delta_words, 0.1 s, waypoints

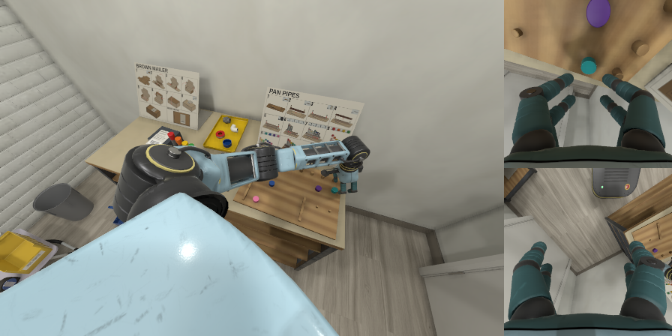R 407 253 -92, 0 100 0, -61 0 79, 112, tips 19 -66 131, 19 66 131, -19 66 131, -19 -66 131. L 374 598 365, 26 97 1, -1 0 100, 39, tips 18 27 131, 19 -28 131, -19 -27 131, -19 27 131. Base. Head 52 53. Camera 659, 0 80 61, 100 0 0

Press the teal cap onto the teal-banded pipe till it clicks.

R right 1 L right 1 down 6 tipaway 0 open 1t500500500i500501500m500500500r500500500 B500500499 E499500
